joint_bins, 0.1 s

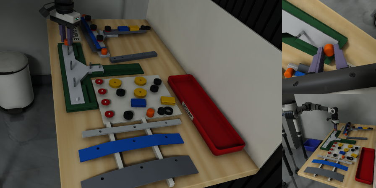R joints -103 87 96 115 95 85 122, 551 313 40, 1 -1 -100, -71 71 -1, 23. Torso joints 637. Base. Camera 512 -601 536, 31 71 -64, 95 -29 15

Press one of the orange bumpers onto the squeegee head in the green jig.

128 128 128 128 128 128 128 30 128 128 128 128
